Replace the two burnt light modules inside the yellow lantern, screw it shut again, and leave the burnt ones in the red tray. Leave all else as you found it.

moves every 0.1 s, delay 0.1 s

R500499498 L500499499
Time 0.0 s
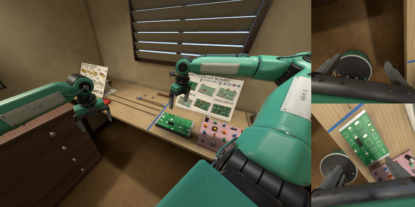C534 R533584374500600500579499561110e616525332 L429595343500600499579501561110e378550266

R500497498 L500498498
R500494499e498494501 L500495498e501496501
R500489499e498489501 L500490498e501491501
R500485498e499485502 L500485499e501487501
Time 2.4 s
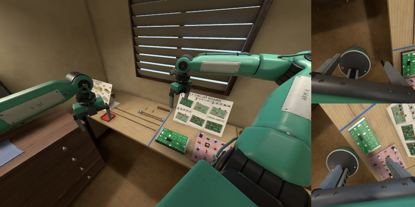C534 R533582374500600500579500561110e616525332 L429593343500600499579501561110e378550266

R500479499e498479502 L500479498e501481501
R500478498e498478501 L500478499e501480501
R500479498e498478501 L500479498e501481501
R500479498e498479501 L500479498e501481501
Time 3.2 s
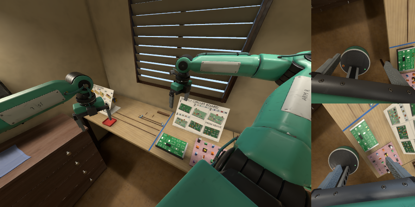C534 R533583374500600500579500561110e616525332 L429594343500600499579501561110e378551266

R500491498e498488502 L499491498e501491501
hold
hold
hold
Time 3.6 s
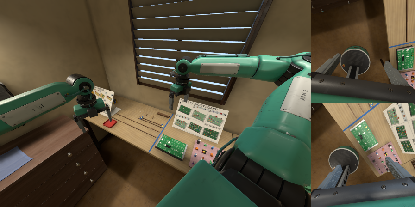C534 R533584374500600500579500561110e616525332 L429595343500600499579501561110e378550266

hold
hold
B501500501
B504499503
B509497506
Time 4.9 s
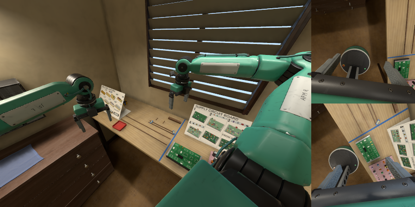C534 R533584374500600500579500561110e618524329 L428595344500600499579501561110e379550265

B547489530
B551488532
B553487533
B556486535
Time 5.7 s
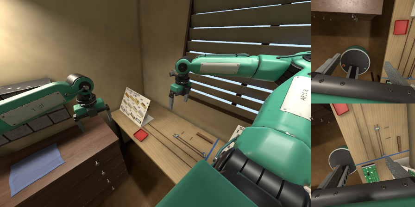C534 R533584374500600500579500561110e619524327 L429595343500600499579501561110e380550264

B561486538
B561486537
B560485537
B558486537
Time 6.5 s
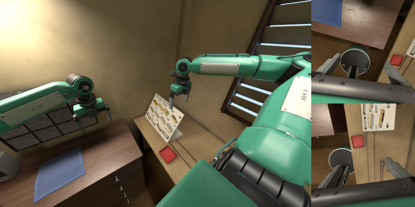C534 R533584373500600500579500561110e619524327 L429595343500600499579501561110e379550264

B548489530
B544489528
B540490525
B537491523
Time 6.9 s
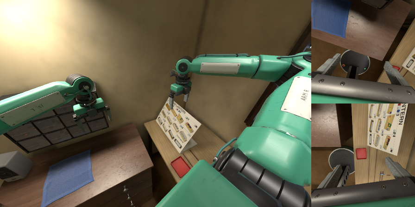C534 R533584373500600500579500561110e619524328 L429595343500600499579501561110e379550264

B532492520
B528492518
B524494515
B519495512
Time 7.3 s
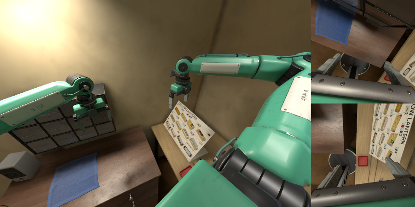C534 R533584373500600500579500561110e618525329 L429595343500600499579501561110e379550264

B514496509
B509497506
hold
hold
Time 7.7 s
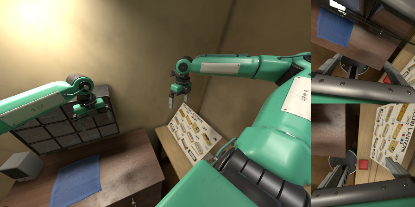C534 R533584373500600500579500561110e617525331 L429595343500600499579501561110e378550265

hold
hold
hold
R507502501501501500490
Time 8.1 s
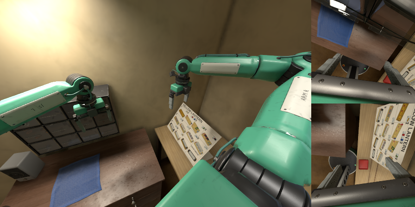C534 R533584374500600500579500561110e616525332 L429595343500600499579501561110e378550266

R516503502502502501500
R522504502e518537497
R523504503502502501500e516544499
R521504504502502501500e513533496
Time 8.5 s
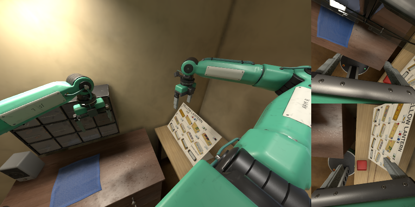C534 R540585375499600502581500559100e622534330 L429595343500600499579501561110e378550266

R519504504502502500500e511507489
R524505504503502500500e511477476
R539508506504503501500e514462461
R551510509504505502500 L500498497
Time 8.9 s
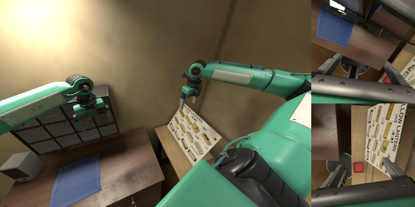C534 R550589378497600506583499556100e628538324 L429595343500600499579501561110e378550265

R556512511505506503500
R555513512505505503500
R553512512505505502500
R552512511505505502500
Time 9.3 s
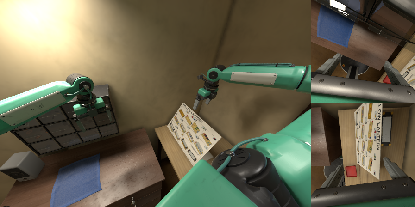C534 R574594384493599513587499549100e633526306 L429595343500600499579501561110e378550266

R553513511505505502500
R553515511505506502500
R551519511505506502500
R546525510505506502500
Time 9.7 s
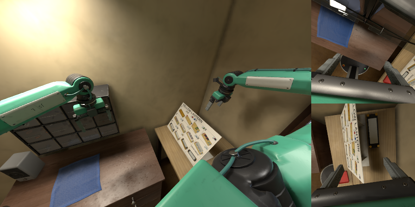C534 R597601389491597521591500542100e636524295 L429595343500600499579501561110e378550266

R540532509505505502500
R533538507504504501500
R524542504
R516545502
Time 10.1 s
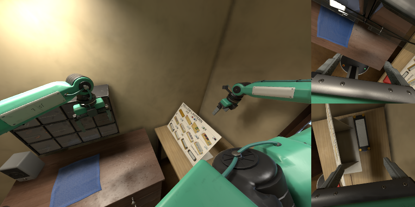C534 R614616393490596527593500536100e638528294 L428595343500600499579501561110e378550266

R509546500
R505542499
R502532498
R500519498
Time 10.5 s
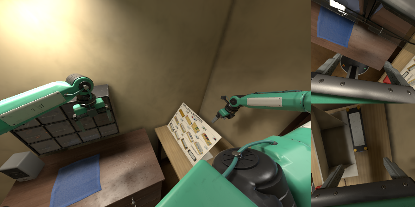C534 R618636394490596527593500536100e638534300 L428595343500600499579501561110e378550265

R499507498
hold
hold
hold
hold
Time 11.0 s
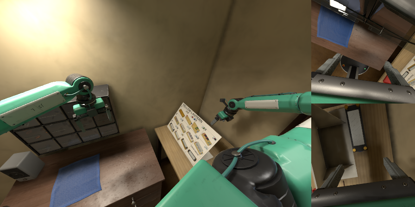C534 R618639394490596527593500536100e638536302 L428595343500600499579501561110e378550266

R499498498
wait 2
R500498498
hold
R500499499500500500508
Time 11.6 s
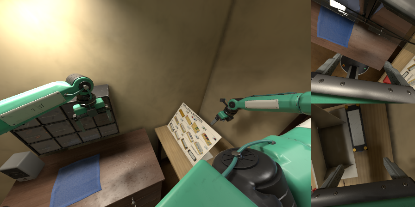C534 R618639394490596527593500536100e638536302 L428595343500600499579501561110e378550266

R498503502
R496508506
R492518513
R489526520
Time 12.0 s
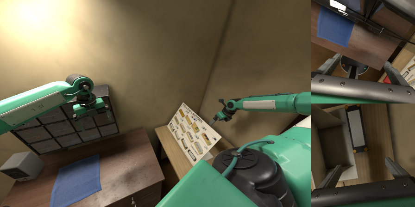C534 R617642396490596527593500536108e637537305 L428595343500600499579501561110e378550266

R486532523
R486532524
R486532524
R486532524
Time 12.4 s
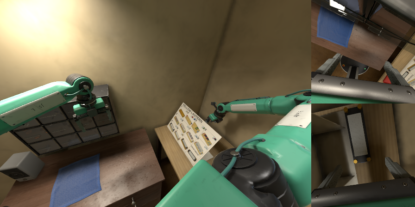C534 R611656407490596527593500536108e634547317 L428595343500600499579501561110e378550265

R487532523
R487531523
R490523518
R493515511
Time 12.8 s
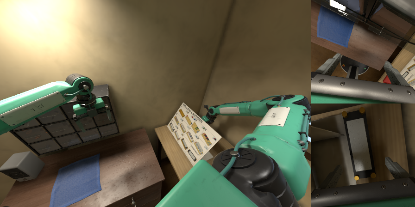C534 R605670418490596527593500536108e627560329 L428595343500600499579501561110e378550265

R497506505
hold
hold
hold
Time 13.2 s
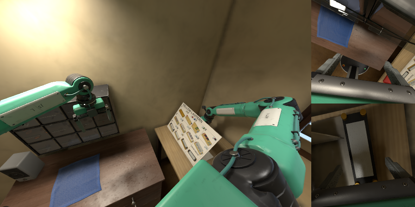C534 R604673420490596527593500536108e625564333 L429595343500600499579501561110e378550265

R496505505
R492513511
R489522516
R489526517501500501500
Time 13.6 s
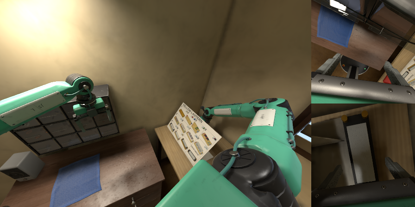C534 R602677424490596527593500536108e622567335 L428595343500600499579501561110e378550265

R492527511
R498524502
R500520498
R500517498
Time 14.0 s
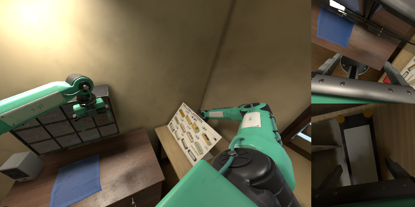C534 R600689428489596527593501536108e616577340 L429595343500600499579501561110e378550265

R500509499
hold
hold
R500498499500500500467
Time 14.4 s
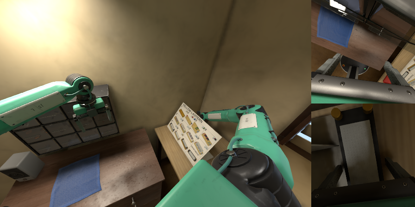C534 R600693428489595528593500536108e614580342 L429595343500600499579501561110e378550265

hold
hold
hold
hold
R500498498500500499493
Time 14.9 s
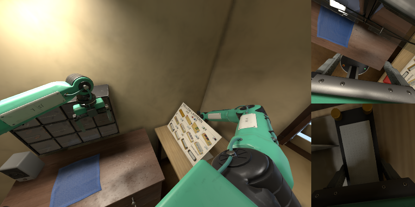C534 R600693428489595528593501536080e613580342 L429595343500600499579501561110e378550265

R500498498500500499504
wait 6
R500498498
hold
hold
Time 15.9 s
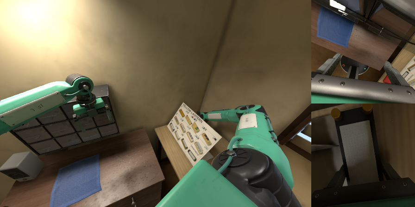C534 R600693428489596528593500536080e614580342 L429595343500600499579501561110e378550265

R502493498
R505486497
R510475496
R512470491
R516473477
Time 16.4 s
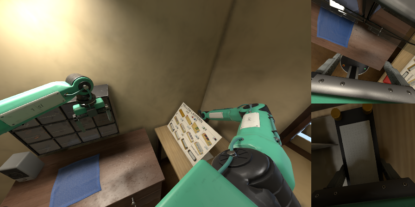C534 R602689426490596527593500536080e616577340 L428595343500600499579501561110e377550264

R517482461
R518490451
R518494447
R518495446500500501500
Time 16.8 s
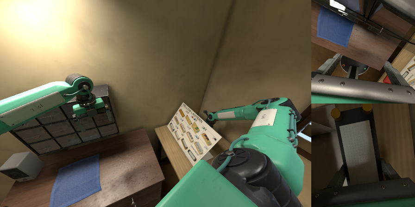C534 R609682413490596528593500536080e625564332 L428595343500600499579501561110e377550265

R518495445e513474480
R518495445e512479480
R517494446
R517494445
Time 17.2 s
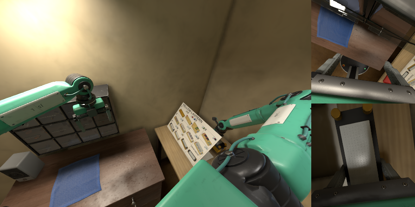C534 R617681390489595528593500536080e631552323 L428595343500600499579501561110e377550265

R516494445
R514493445500507500500
R511492444500514500500
R507492443499515500500e488476510
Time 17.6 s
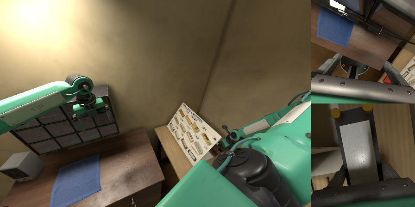C534 R624680367490595529595500532080e633542315 L428595343500600499579501561110e377550265

R501493443499514500500e491485507
R496495444500509500500
R491498443500504500500
R489500444499502500500
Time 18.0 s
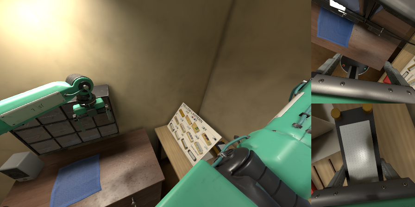C534 R625678343496595530599500512080e629533319 L428595343500600499579501561110e378550265

R488500443499502500500
R487500444500502500500
R485500445500502500500e501519505
R482501445499502500500e501525506
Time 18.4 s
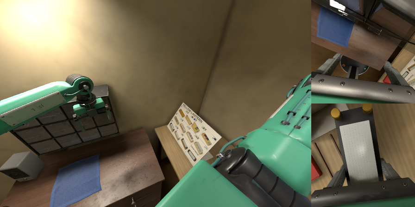C534 R620679320498595530600500509080e629537322 L428595343500600499579501561110e377550265

R480500447e500527509
R477500448500497500500e500533510
R474501449500493501500e498541512
R470501450499490501500
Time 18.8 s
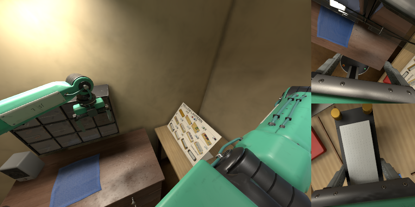C534 R611680297498595530600499509080e629549326 L428595343500600499579501561110e378550266

R468501451499490500500
R466501453500490500500
R466500454500490500500e496556493
R468501457500491500500e498552487
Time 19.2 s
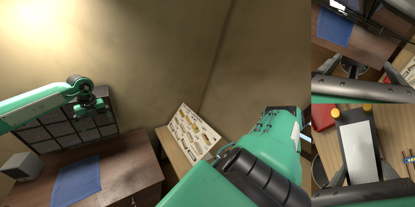C534 R598682277493596529597500524080e627574328 L428596343500600499579501561110e378551266

R472503461500492500500
R480510474500495500500
R489518487
R496518495
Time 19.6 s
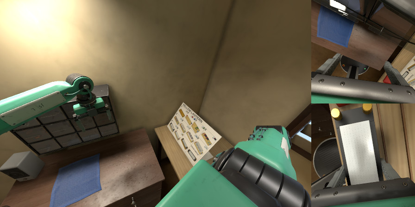C534 R586685262490596528593500536080e625594323 L428595344500600499579501561110e378550266

R499513498
R500509498500499500500
R500506498
hold
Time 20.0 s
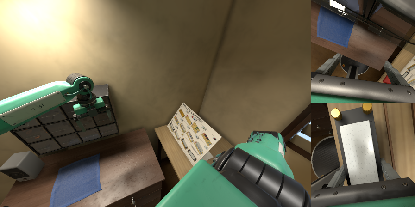C534 R585692260490596527593500536080e623600321 L428595344500600499579501561110e378550266

hold
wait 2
R499498499
R499499500
hold
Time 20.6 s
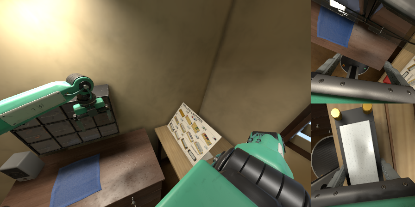C534 R585693261490596527593500536080e623601321 L428595344500600499579501561110e378550266

hold
hold
R500499499500500500517
hold
hold
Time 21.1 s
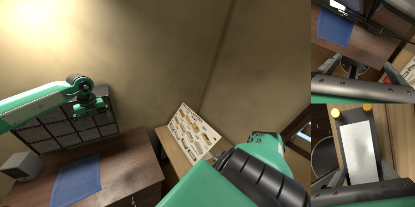C534 R585694261490596527593500536088e623601321 L428595344500600499579501561110e378550266

hold
R501496498
R501489496
R502481493
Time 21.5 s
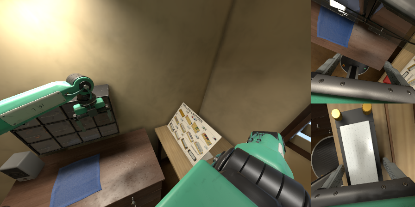C534 R585692261490596527593500536097e624600321 L429595344500600499579501561110e378550266

R503473491
R503468491
R503465492
R502467494
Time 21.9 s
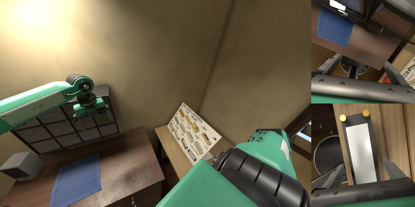C534 R587680258490596527593500536097e626596321 L429595344500600499579501561110e378550266

R501475496
R501485497
R500493498
hold
